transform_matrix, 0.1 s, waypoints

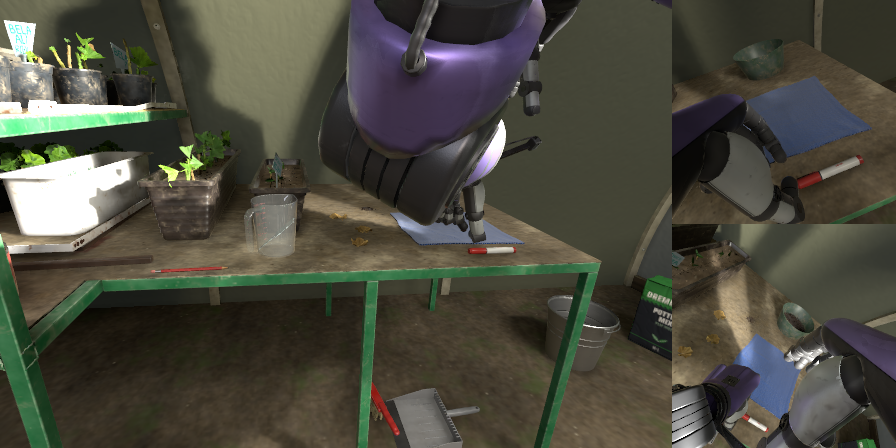R 843 -39 389, 0 0 -100, 100 0 0, 168, tips 26 -18 216, 37 182 218, 7 183 219, -22 184 213, -49 181 180. L 924 -49 59, 6 -34 -94, -100 -2 -5, 13, tips 30 -53 196, 30 -111 198, 11 -76 129, -17 -70 116, -37 -68 104. Camera 79 422 377, 94 -12 -31, -12 -99 2
right matrix: 0.001 1.000 -0.001 0.843 1.000 -0.001 0.001 -0.039 0.001 -0.001 -1.000 0.389; gripper: 0.168; thumb: 0.026 -0.018 0.216; index: 0.037 0.182 0.218; middle: 0.007 0.183 0.219; ring: -0.022 0.184 0.213; little: -0.049 0.181 0.180
left matrix: -0.002 -0.998 0.056 0.924 -0.941 -0.017 -0.338 -0.049 0.338 -0.053 -0.940 0.059; gripper: 0.013; thumb: 0.030 -0.053 0.196; index: 0.030 -0.111 0.198; middle: 0.011 -0.076 0.129; ring: -0.017 -0.070 0.116; little: -0.037 -0.068 0.104

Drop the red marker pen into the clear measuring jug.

right matrix: 0.001 1.000 -0.001 0.843 1.000 -0.001 0.000 -0.038 0.000 -0.001 -1.000 0.389
left matrix: -0.004 -0.999 0.039 0.919 -0.948 -0.009 -0.318 -0.077 0.319 -0.038 -0.947 0.052; thumb: 0.029 -0.054 0.197; index: 0.030 -0.110 0.198; ring: -0.018 -0.070 0.115; little: -0.037 -0.069 0.103
